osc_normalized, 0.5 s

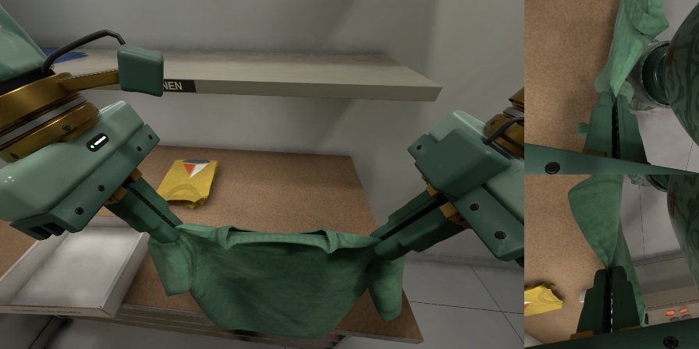R 303 -108 330, 0 39 -92, -100 -1 0, 4. L 298 124 329, 2 -38 -93, -100 -1 -2, 3. Base. Head 6 40. Camera 178 8 515, 76 7 -65, 10 -100 0

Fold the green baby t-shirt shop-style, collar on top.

[-0.014, -0.001, 0.006, 0.009, 0.010, -0.010, 0.95, -0.006, 0.002, 0.005, -0.002, 0.000, -0.005, 0.95, 0.000, 0.000, 0.000, 0.000, 0.000]
